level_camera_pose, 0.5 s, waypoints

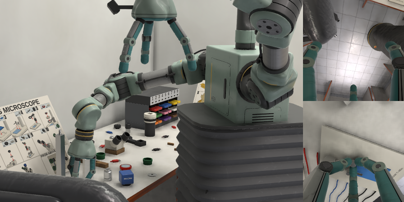R -232 600 1506, -11 99 -7, 76 4 -65, 8, tips 0 -13 146, 10 5 146, -10 5 147. L 7 132 1006, 1 100 0, -24 0 97, 142, tips 0 82 147, 71 -41 147, -71 -41 147. Base. Camera 638, 0 21 98, 100 -2 0
R442650627489599493576504435008t500500500i500500500m500500500 L502533502501600500476500597142t500500500i500500500m500500500 B500500500

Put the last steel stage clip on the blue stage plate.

R442651627488599493575504435007t500499500i501500500m499500500
